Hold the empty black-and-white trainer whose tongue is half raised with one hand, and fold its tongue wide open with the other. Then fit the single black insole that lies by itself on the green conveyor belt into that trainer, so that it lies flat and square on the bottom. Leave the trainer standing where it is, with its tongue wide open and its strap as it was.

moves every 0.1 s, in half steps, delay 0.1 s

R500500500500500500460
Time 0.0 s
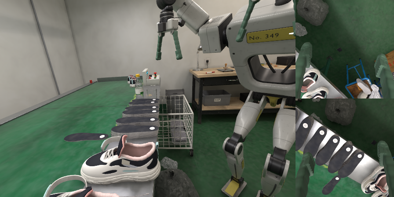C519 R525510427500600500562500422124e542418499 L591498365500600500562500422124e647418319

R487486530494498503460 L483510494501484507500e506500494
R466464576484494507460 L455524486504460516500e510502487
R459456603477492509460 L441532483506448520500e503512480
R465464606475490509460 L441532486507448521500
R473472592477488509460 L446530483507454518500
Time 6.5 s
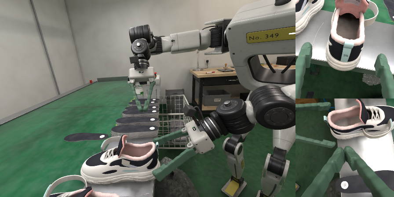C519 R491552367497582443400500506000e511491482 L497579338414550505506500600124e630513301

L467524501
L467520501
L476514501
L490506501
hold
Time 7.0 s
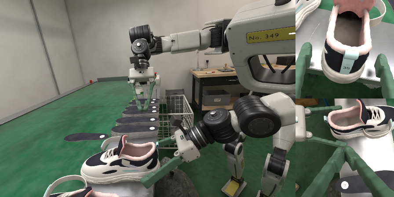C519 R491552367497582443400500506000e511491481 L489585338414550505506500600124e624518312

hold
hold
L500500500500500500460
L500502500500500500460
L500500500500500500460
L500500500500500500460
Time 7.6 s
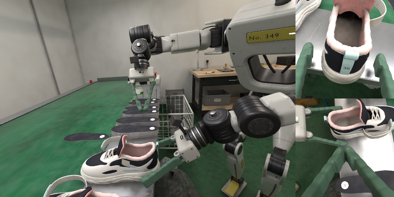C519 R491552367497582443400500506000e511491481 L489585338414550505506500600114e624518312

L500500500500500500460
L500500500500500500460
L500500500500500500490
L500500500500500500490
L500500500500500500490
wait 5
L504500507
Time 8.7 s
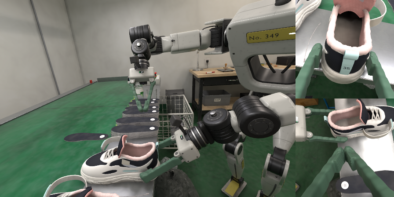C519 R491552367497582443400500506000e511491481 L489585338414550505506500600087e624518312

L513500524
L518500535e503496494
L521500538
L521500535
L520500537
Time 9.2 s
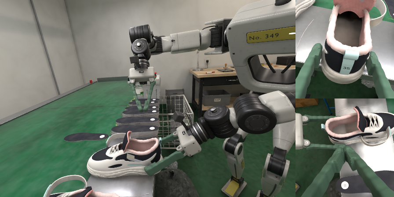C519 R491552367497582443400500506000e511491481 L493585345413550505506500600087e625518310

L514500528
hold
hold
L500500500
hold
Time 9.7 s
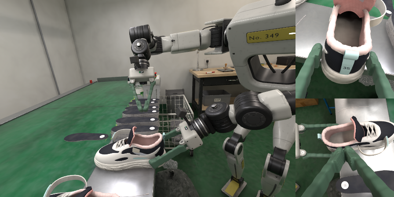C519 R491552367497582443400500506000e511491481 L496585350413550505506500600087e625518310

R499506493
R497516480
R499522470
R499524467
R496524467
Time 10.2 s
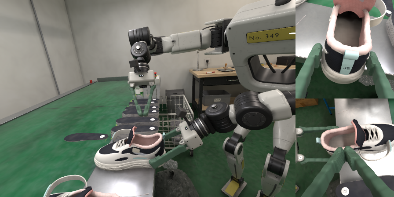C519 R490556361497582443400500506000e512493476 L496585350413550505506500600087e625518310

R494524469
R497522469
R499522467
R497524469
R497524469
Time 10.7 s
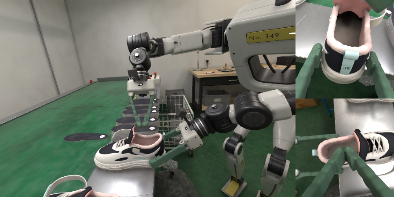C519 R490562353497582443400500506000e512495468 L496585350413550505506500600087e625518310

R489516477
R475506492
R466498500
R465502504
R469504503
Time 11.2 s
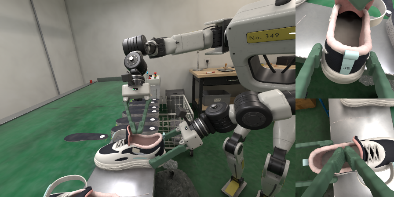C519 R484564350497582443400500506000e513495462 L496585350414550505506500600087e625518310

R476500501
R480498500
R480498500
R484498501
hold
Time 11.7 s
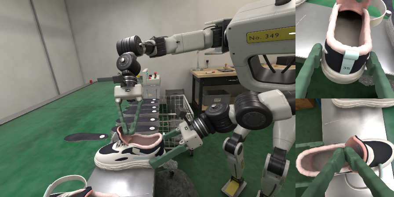C519 R478564350497582443400500506000e514494459 L496585350413550505506500600087e625518310

hold
hold
R510476510
R518452521500500500510 L501502501500500500521
R514440531500504500507
R502448538500510500517
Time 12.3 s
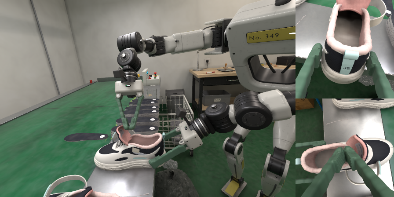C519 R480557353496582443400500507002e512491465 L496585350414550505506500600089e625518310

R483466534499520501500
R470488530499530501527 L503496497
R465500527499536501500 L523484497
R463502528497536503522 L547468496
R463500528497536503500 L561450496
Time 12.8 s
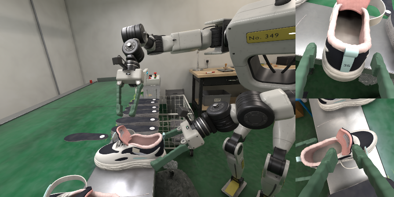C519 R473551362480581445405499532034e512491475 L499583350414550505506500600109e629516305

R462500530497538503521 L564436493
R462504530499538504500 L569436484
R463504528499536504519 L575446473e556462438
R463504528499536504500 L582456463e565466438
R463506531497538503511 L588464455e576470438
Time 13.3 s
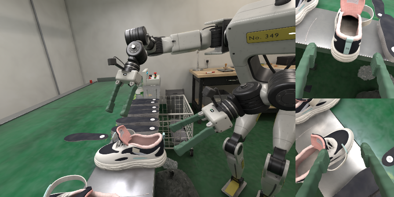C519 R463552370460579454422497563072e512493477 L519567346413550505506500600109e644507288

R463510531497538503500 L589470450e583474442
R463514528499538504500 L588468452e590476446
R465520530500538503500 L589470453e592474453
R465524530499536504500 L582472455e588472460
R463528531499536504500 L551484472
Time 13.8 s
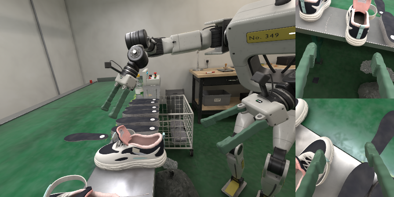C519 R452555379444577470450497586079e512495474 L544558333413550505506500600109e668500274

R463532531497538503500 L517496491
R463530531497538503500
R463530531499538504500
R466528531499536504500
R468528530499536504500
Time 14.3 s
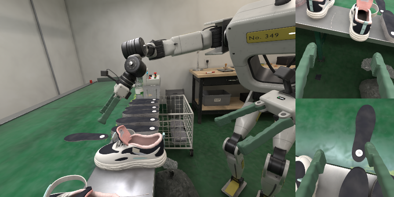C519 R443563386435575488480499598079e513498467 L548557331414550505506500600109e670499273

R466532528500534506500
R469538526499530507500
R476546518499522513500
R482554513500514520500
R486558506503506523500
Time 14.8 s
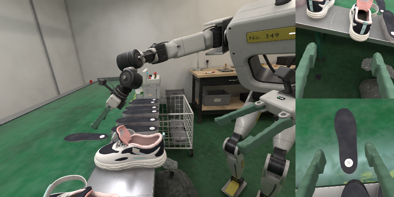C519 R435573394430571506509500600079e515504458 L548557331414550505506500600109e670499273

R490558501503502520500
R494548500501500516500
R497536500501498513500
R500530500500498508500
R500524500500498506500
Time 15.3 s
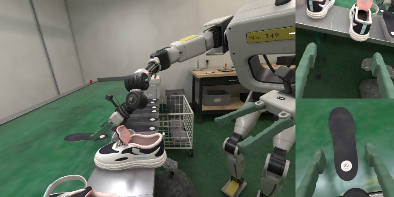C519 R432587395420559510512500599079e518512456 L548557331414550505506500600109e670499273

hold
R500508500
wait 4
L497502497
hold
hold
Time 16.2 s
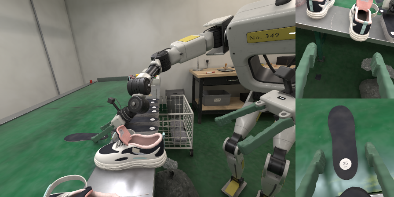C519 R432589395418556510512500599079e518514456 L548557330414550505506500600109e670499273

hold
R501506499499500499490
R501504499499500499490
R501504499501498499460
R500504494500498500463
hold
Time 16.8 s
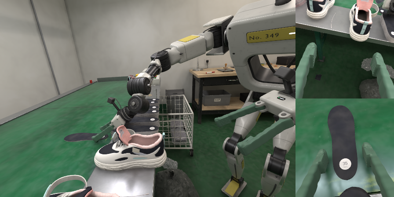C519 R432589395418556510512500599068e518514456 L548557330414550505506500600109e670500273

hold
hold
hold
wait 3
R500502500
R500492500
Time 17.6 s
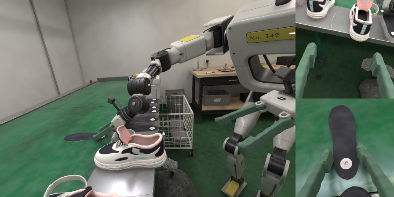C519 R432589394418556510512500599047e518514456 L548557330414550505506500600109e670500273

R500478500
R499460501e492478506
R500450500
R500446500
R500450500
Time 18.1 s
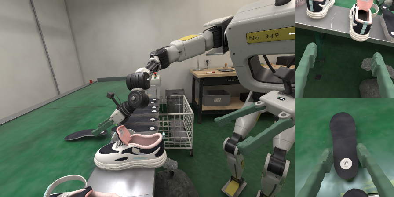C519 R432582394418556509511500599047e517510457 L548557330414550505506500600109e670500273

R497468500
L500500500
hold
hold
R523480489486504494500
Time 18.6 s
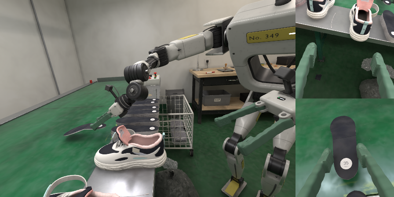C519 R432575394418556510512500599047e516507458 L548557330414550505506500600109e670500273

R544460479473510490500
R549450476470512490500
R549452473469514492500 L500500500
R547452473469514492500
R545456474470512490500
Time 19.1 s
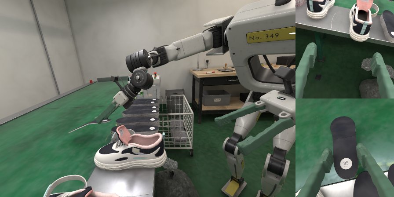C519 R442565389422563502520521596047e516508461 L548557330414550505506500600109e670500273

R537464480477510492500
R527472482483508494500e496470487
R523476483484506496500e489434494
R520478489487506496500e489430497
R528474486483506492500e493430496
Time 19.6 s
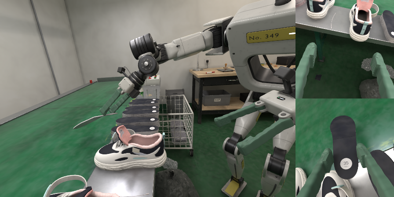C519 R452555384426567494529539587047e515502460 L547557330414550505506500600109e670499273

R541462479476508490500e494422500
R552454476475510489500e499416496
R561456476477510486500e503416492
R568462474482508482500e508420486
R573464474486506480500e511422483 Le500502500
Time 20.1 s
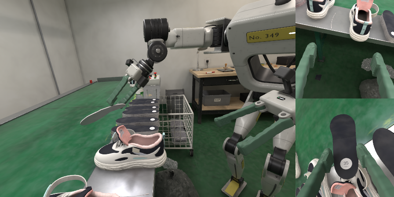C519 R466544377432571485541554574047e514477459 L548557330414550505506500600109e670499273

R578466473489504480500e516422482
R583466473491502480500e521418479
R585466471493502479500e525418480
R586468470493502479500e530420482
R585470471493502479500e532422484
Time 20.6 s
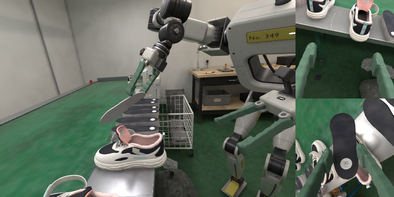C519 R485536371443580480552554567047e518459455 L548557330414550505506500600109e670500273

R583468473493502479500e535424487
R585466471493502479500e533436490
R585468471491500480500e523462491
R571476466493500482500e514482489
R549488456494500483500
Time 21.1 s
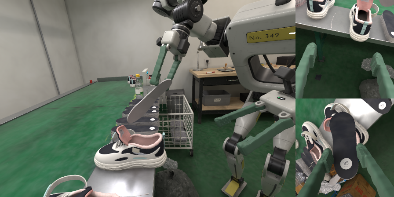C519 R511526363460588474563547562047e527441450 L548557330414550505506500600109e670500273

R528496443496502487500
R511506435497500492500
R503508446497500494500
R500504475
hold
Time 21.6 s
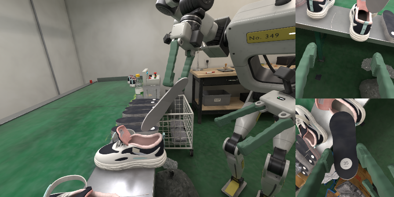C519 R516527349468591472568542560047e530443440 L547557330414550505506500600109e670500273

hold
hold
R496516499
R492534500
R483538503
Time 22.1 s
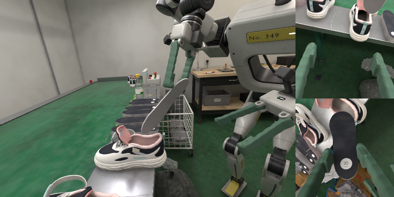C519 R516528349468590472568543560047e530444440 L548557330414550505506500600109e670500273

R477534503
R473532501e490516504
R475534500e493514501
R479534501499498501500
R480532503501496501500
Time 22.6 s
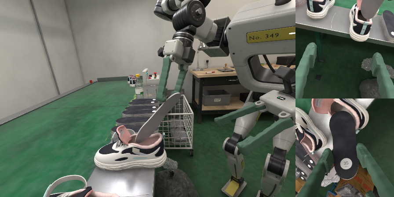C519 R510538349468590472568543560047e527450441 L548557330414550505506500600109e670500273

R480530503503496503500
R486532503504494504500
R490532501508490506500
R490532501511486506500
R492532500516482507500
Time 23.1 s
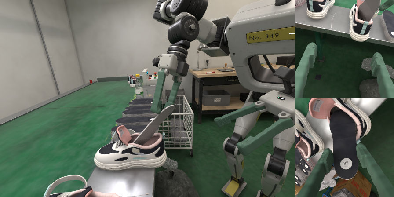C519 R506547350467590473563542565047e525454439 L548557330414550505506500600109e670500273

R490532501520480511500
R489530503520480514500
R487530501518480513500
R484528501517482511500
R482528504517484511500
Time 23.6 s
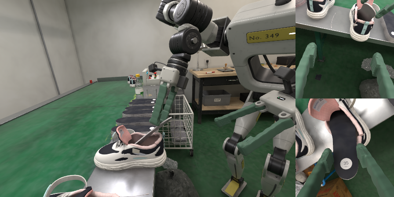C519 R503555350462591482545535582047e529457431 L548557330414550505506500600109e670500273

R479526504514486508500
R477522503511486506500e508506483
R476520501510488501500
R475518500510488499500
R477516500514484494500
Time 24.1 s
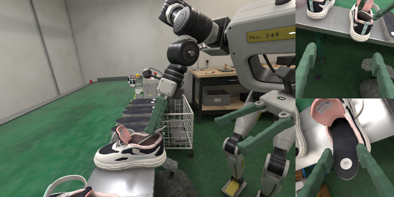C519 R496562351459590488530526592047e532461425 L548557330414550505506500600109e670500273

R477514500517482491500
R477512500518482490500
R477510497517480489500
R476512499516482487500e515536467
R475514500510484487515e514540472 Le499500499
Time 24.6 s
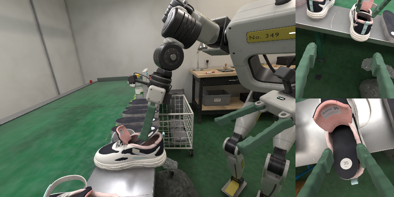C519 R491566350468595496516510598047e535465419 L548557330414550505506500600109e670500273

R484510499506490492500
hold
hold
hold
hold
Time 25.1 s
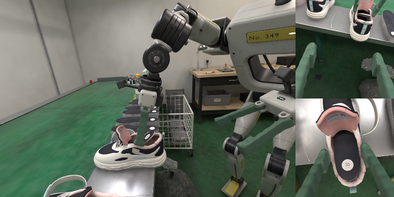C519 R487567350474597499509504600062e537470414 L548557330414550505506500600109e670500273

hold
hold
R494478506504494499500
R489462509507488499460
R492470506504492499460
